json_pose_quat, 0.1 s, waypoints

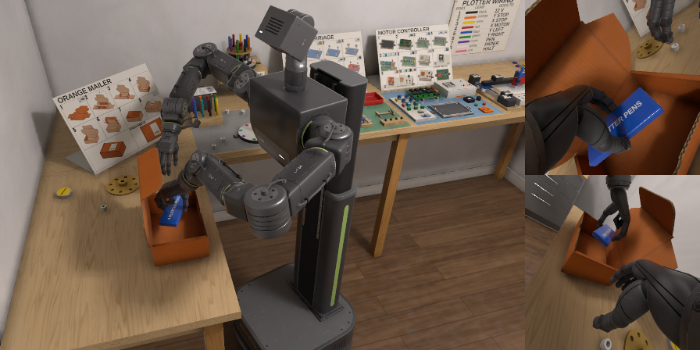R 373 -235 952, 9 11 -99, 67 73 14, 60, tips 13 3 104, 18 75 105, 3 76 105, -10 76 102, -23 77 91. L 447 -32 957, 6 -5 -100, -77 63 -7, 47, tips 13 -7 105, 20 -67 105, 5 -66 105, -9 -36 47, -18 -35 43. Base. Camera 743 947 1769, -43 -70 -57, -85 52 1
{"right": {"position": [0.373, -0.235, 0.952], "rotation": [0.023, 0.360, 0.930, 0.067], "gripper": 0.060, "thumb": [0.013, 0.003, 0.104], "index": [0.018, 0.075, 0.105], "middle": [0.003, 0.076, 0.105], "ring": [-0.010, 0.076, 0.102], "little": [-0.023, 0.077, 0.091]}, "left": {"position": [0.447, -0.032, 0.957], "rotation": [0.016, -0.426, 0.904, -0.034], "gripper": 0.047, "thumb": [0.013, -0.007, 0.105], "index": [0.020, -0.067, 0.105], "middle": [0.005, -0.066, 0.105], "ring": [-0.009, -0.036, 0.047], "little": [-0.018, -0.035, 0.043]}, "base": [0.000, 0.000, 0.000]}

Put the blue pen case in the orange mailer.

{"right": {"position": [0.373, -0.234, 0.953], "rotation": [0.024, 0.356, 0.932, 0.067], "gripper": 0.059, "thumb": [0.014, 0.002, 0.104], "index": [0.018, 0.075, 0.106]}, "left": {"position": [0.447, -0.035, 0.917], "gripper": 0.033, "thumb": [0.013, -0.021, 0.104], "index": [0.019, -0.061, 0.105], "middle": [0.005, -0.058, 0.104], "ring": [-0.009, -0.036, 0.046], "little": [-0.018, -0.034, 0.044]}}
